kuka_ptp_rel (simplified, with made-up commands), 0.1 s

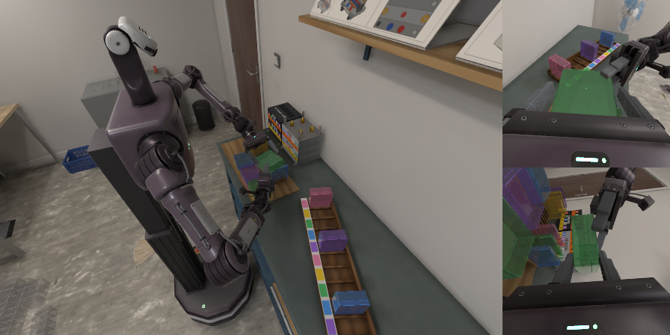R joints 32 52 -87 104 20 22 -45, 430 9 202, 42 91 0, 1 0 100, 41. L joints 74 67 -113 115 0 14 59, 451 73 229, 31 -86 -40, -94 -34 0, 110. Torso joints 898. Base. Camera 225 -732 943, 13 72 -68, 96 -27 -10

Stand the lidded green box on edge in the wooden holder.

R: PTP_REL {A1 0.11, A2 0.58, A3 0.19, A4 0.02, A5 -0.10, A6 0.46, A7 0.37}
R: GRIP(37.5)
L: PTP_REL {A1 0.27, A2 0.25, A3 0.17, A4 0.34, A5 -0.34, A6 -0.08, A7 0.17}
